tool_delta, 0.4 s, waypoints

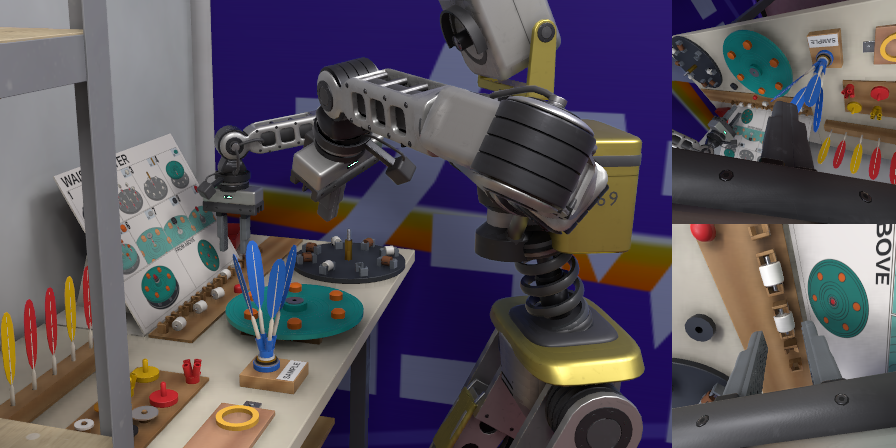R -199 518 1621, 0 100 0, -96 0 29, 33. L -7 291 1070, -12 82 56, -71 33 -63, 0. Base. Camera 582, 0 28 96, 100 -1 0

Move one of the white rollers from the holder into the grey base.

R499500541500500498497 L500500500 B500500500
